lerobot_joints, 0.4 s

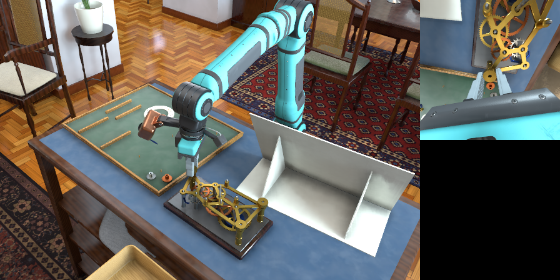R joints 1 11 90 0 78 70, 774 -17 102, 0 0 -100, 95 32 0, 27. Base. Camera 1415 455 820, -66 -43 -61, -56 83 3
{"j1.pos": 1.3, "j2.pos": 11.5, "j3.pos": 90.0, "j4.pos": -0.1, "j5.pos": 78.2, "j6.pos": 69.8, "grip.pos": 25, "forward.pos": 0.0, "left.pos": 0.0, "turn_left.pos": 0.0}

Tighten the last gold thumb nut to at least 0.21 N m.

{"j1.pos": 1.2, "j2.pos": 11.6, "j3.pos": 89.9, "j4.pos": -0.2, "j5.pos": 78.3, "j6.pos": 127.0, "grip.pos": 19, "forward.pos": 0.0, "left.pos": 0.2, "turn_left.pos": 0.0}
